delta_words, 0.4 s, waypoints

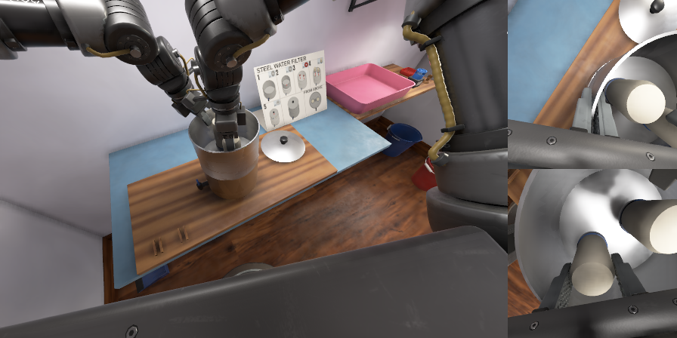R -64 350 346, 1 100 0, -9 0 100, 51. L -155 351 453, 23 94 26, 76 0 -65, 5. Base. Camera 607, 0 81 59, 100 0 0

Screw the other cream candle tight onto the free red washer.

R left 1 cw 53 close 5 L down 2 away 1 ccw 1 close 5 B500500500
